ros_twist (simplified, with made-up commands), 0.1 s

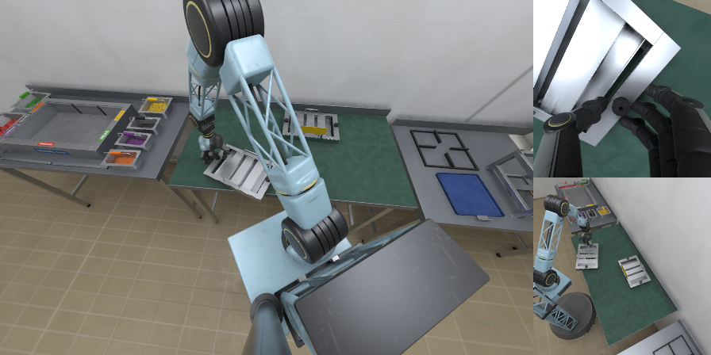R 664 151 45, -1 0 -100, 34 94 0, 35, tips 0 -36 176, 30 41 181, 0 22 178, -30 6 173. Base. Camera 0 173 836, 46 -23 -86, -44 -90 0

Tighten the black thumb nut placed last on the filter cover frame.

twist: {linear: {x: 0.000, y: 0.000, z: 0.000}, angular: {x: 0.00, y: 0.00, z: 0.00}}
gripper: {position: 0.020}
thumb: {thumb_x: 0.000, thumb_y: 0.000, thumb_z: 0.000}
index: {index_x: 0.000, index_y: 0.000, index_z: 0.000}
middle: {middle_x: 0.000, middle_y: 0.000, middle_z: 0.000}
ring: {ring_x: 0.000, ring_y: 0.000, ring_z: 0.000}
cmd_vel: {linear: {x: 0.000, y: 0.000}, angular: {z: 0.00}}
